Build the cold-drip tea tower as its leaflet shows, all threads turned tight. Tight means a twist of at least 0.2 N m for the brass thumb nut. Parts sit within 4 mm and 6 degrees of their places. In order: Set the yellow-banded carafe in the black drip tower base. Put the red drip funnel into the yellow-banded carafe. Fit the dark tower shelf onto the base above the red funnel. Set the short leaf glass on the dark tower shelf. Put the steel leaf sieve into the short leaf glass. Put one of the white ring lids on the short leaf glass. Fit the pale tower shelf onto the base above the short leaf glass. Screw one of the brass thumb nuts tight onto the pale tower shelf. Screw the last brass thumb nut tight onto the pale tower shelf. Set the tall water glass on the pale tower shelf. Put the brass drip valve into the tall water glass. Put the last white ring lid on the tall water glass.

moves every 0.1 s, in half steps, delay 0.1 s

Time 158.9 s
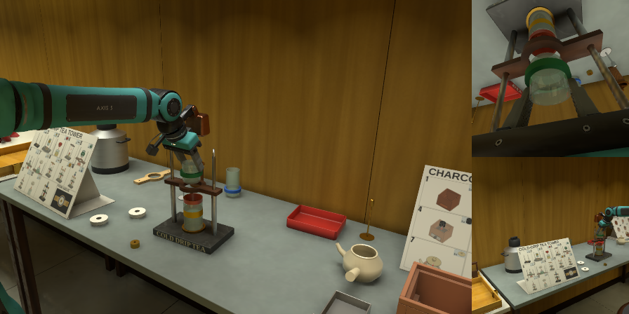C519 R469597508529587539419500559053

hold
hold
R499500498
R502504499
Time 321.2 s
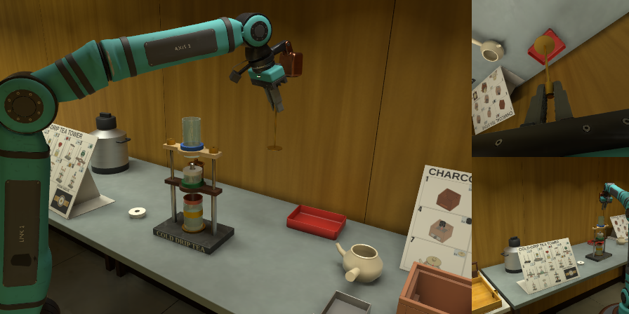C519 R528551506536591520451500587012

R380422501500492500500
R380424499502492501500
R380424498502492501500
R378426500
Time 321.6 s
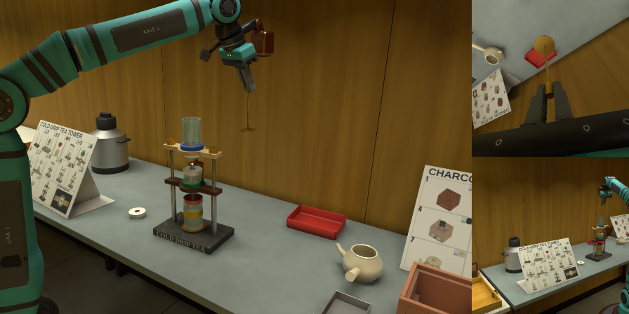C519 R508537506535591521447500585012

R375430499500494500500
R372438499500494500500
R375458497500492500500
R381480498
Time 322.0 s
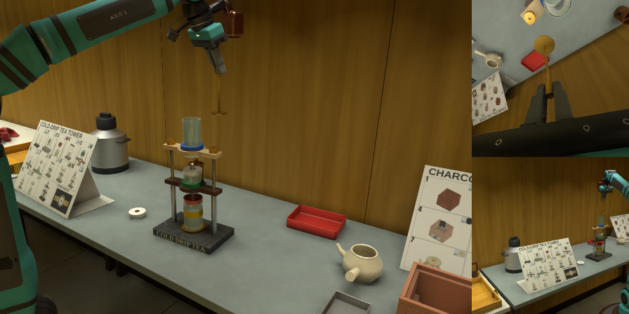C519 R489527507534591523445500583012

R412512498501496503500
R445532498
R477530498
R491516499500498500500
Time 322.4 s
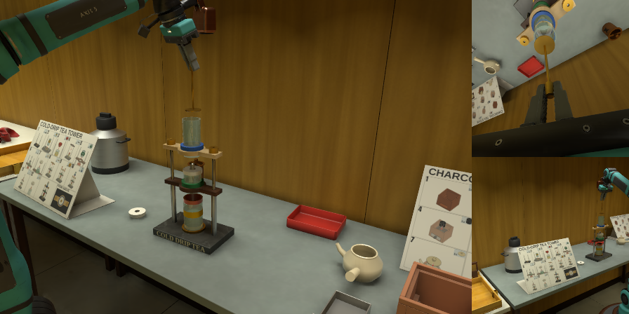C519 R470526506533591524442500581012

hold
hold
hold
hold
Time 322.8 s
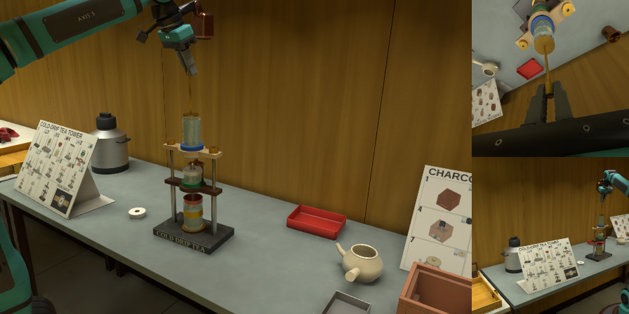C519 R470528506533591524441500581012

hold
hold
R500498497
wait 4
R498502499
R498506499
R498510499
